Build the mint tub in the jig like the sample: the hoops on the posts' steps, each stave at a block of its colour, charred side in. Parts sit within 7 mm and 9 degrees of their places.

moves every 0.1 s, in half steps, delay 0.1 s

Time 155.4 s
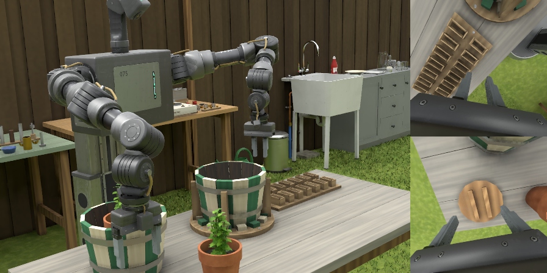C513 R451638534500600500575500566091e420552587 L545632735501600500410501543030e560534786

R500550500e500552500 L500550500e500550500
R500550500e499552498 L500550500e500550500
R500548500e497550500 L500548500e500548503
R500544500e496548498 L500544500e500548503
R500536500e496542498 L498536501e498542504
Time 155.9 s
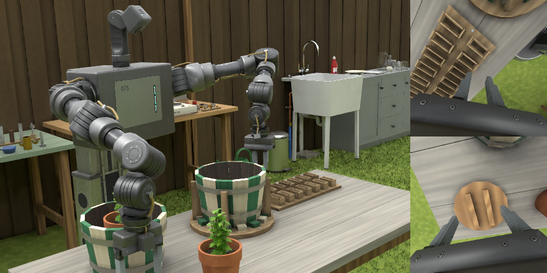C513 R451651534500600500575500566091e420565587 L546645735501600500410500543030e560547786

R500524500e496528498 L498524501e502528503
Re498512501
L500502500
hold
hold
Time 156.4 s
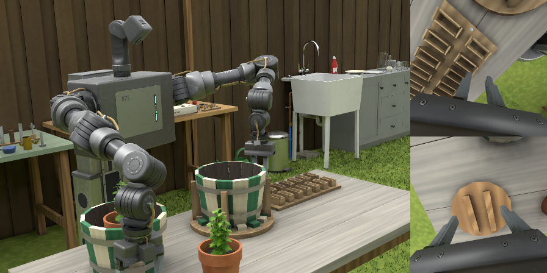C513 R451656534500600500575500566091e420570586 L545650735501600500410501543030e559553787

L500502500
hold
R500510500
R501526502499500498500
R501540502499500498495
R500546500
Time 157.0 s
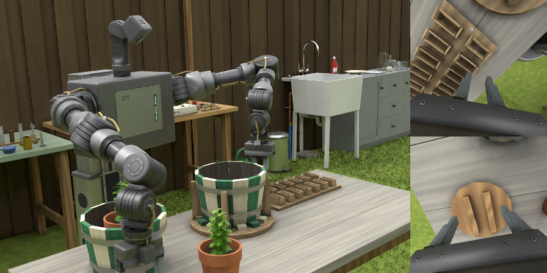C513 R451658534500600500575500566091e420572586 L545650735501600500410501543030e559553787

R502546499500498500491e521540514
R502540499e522540516
R503530500e517530512
R498518501
hold
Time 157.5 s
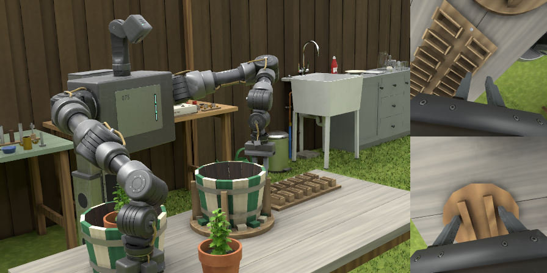C513 R452668534500600500574500567082e423580589 L546650735500600500410500543030e559553787

hold
R500502500500500500460
R500502500500500500460
R500502500500500500460
R500502500500500500460
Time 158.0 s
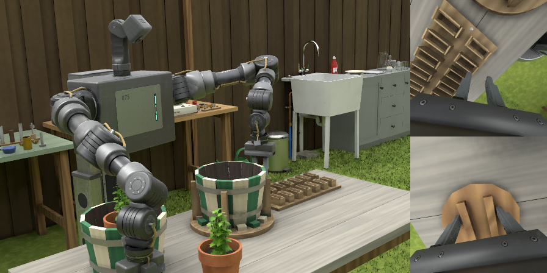C513 R452668534500600500575500567069e423581589 L545650735501600500410501543030e559553787

R500502500500500500490
R500502500500500500490
R500502500500500500490
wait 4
R500478500
R500452500
R500414497
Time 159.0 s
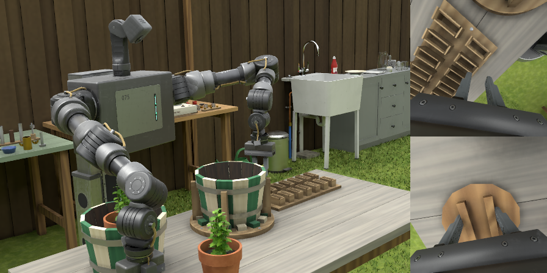C513 R451668535500600500574500567066e423580588 L545650735501600500410501543030e559553787

R500392500
R500376500
R501376504
R503378508500498500500
R508382517500494500500e488412507
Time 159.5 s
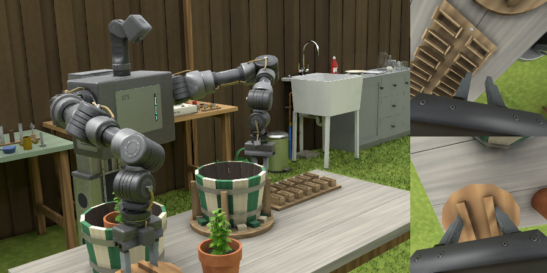C513 R452643534500600500574500567066e418562585 L545650735501600500410501543030e559553787

R514388535500488500500e478410507
R523396553500484500500e470410510
R532408571500478500500e467408515
R537426585500472500500e473420518
R542442599500468500500e478434517
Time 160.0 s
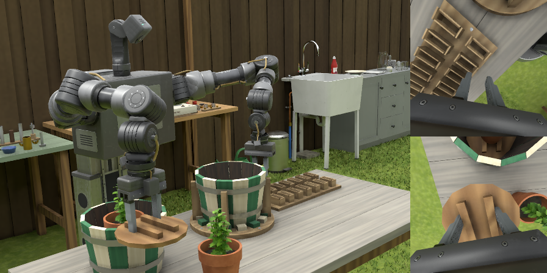C513 R456617543500600499567500574065e412540587 L545650735501600500410500543030e559553787

R546456603502466499500e487444520
R548468606502466499500e500452520
R548478609503464500500e507464520
R552486611500464500500e516476518
R551492610500464500500e523482517
